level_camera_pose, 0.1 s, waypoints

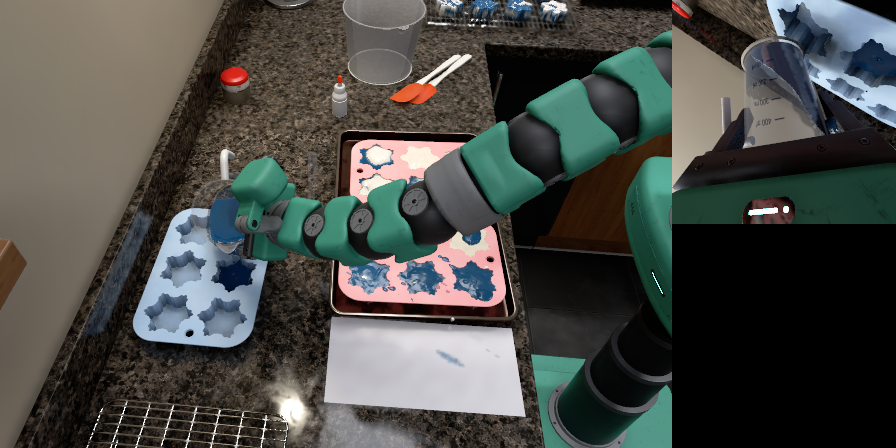R -165 628 570, -75 39 54, -13 71 -69, 92. Camera 1656, 0 76 65, 100 0 0
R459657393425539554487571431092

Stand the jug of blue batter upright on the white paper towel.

R460657392425544550489565425082
